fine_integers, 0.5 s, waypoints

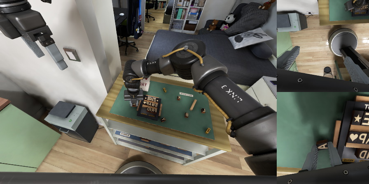R 522 33 36, 0 0 -100, 6 -100 0, 25. L 410 271 449, 0 0 -100, -52 -86 0, 110. Camera 127 1 636, 64 1 -77, 1 -100 0
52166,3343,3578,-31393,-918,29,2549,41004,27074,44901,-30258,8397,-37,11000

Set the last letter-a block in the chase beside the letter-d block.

51794,2532,6946,-31313,2422,120,1349,40993,27067,44914,-30246,8426,-38,11000
